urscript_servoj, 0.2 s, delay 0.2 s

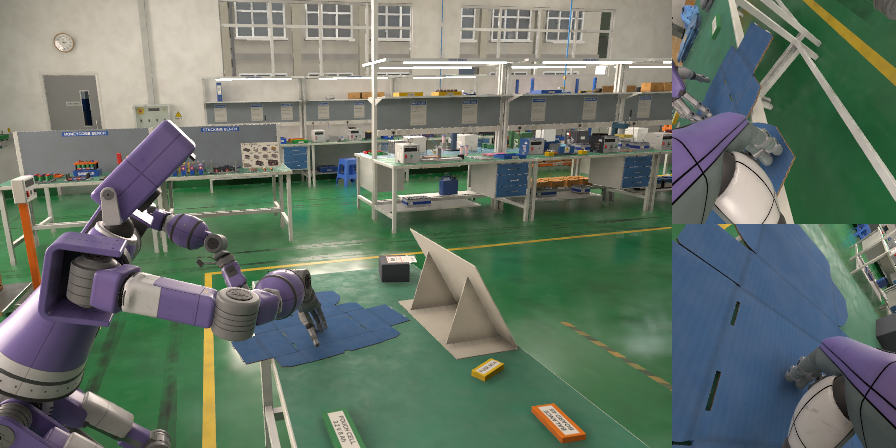R joints 107 24 -87 82 70 -52 -23, 607 4 23, 29 -20 -94, 23 97 -13, 96, tips 15 -12 123, 20 105 124, 4 106 125, -13 107 122. L joints 83 93 -74 118 99 -37 -73, 420 344 21, 35 20 -91, -19 97 14, 96, tips 15 12 123, 21 -108 123, 3 -106 126, -13 -107 122. Torso joints 346. Base. Camera 332 -1288 691, 25 94 -24, 97 -26 -2
servoj([1.8717, 0.4117, -1.5178, 1.4347, 1.2205, -0.9034, -0.4005]) # right
rq_move(0) # right
set_thumb([0.015, -0.012, 0.123]) # right
set_index([0.020, 0.105, 0.124]) # right
set_middle([0.004, 0.106, 0.125]) # right
set_ring([-0.013, 0.107, 0.122]) # right
servoj([1.4541, 1.6205, -1.2959, 2.0622, 1.7351, -0.6392, -1.2681]) # left
rq_move(0) # left
set_thumb([0.015, 0.012, 0.123]) # left
set_index([0.021, -0.108, 0.123]) # left
set_middle([0.003, -0.106, 0.126]) # left
set_ring([-0.013, -0.107, 0.122]) # left
set_torso([0.346])
set_base([0.000, 0.000, 0.0000])

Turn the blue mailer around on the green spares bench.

servoj([1.8735, 0.4917, -1.5425, 1.5384, 1.2467, -0.9119, -0.3798]) # right
set_index([0.025, 0.106, 0.124]) # right
servoj([1.4657, 1.5227, -1.2614, 1.9112, 1.6296, -0.6322, -1.1185]) # left
set_index([0.021, -0.104, 0.125]) # left
set_torso([0.347])
set_base([0.000, 0.000, -0.0001])
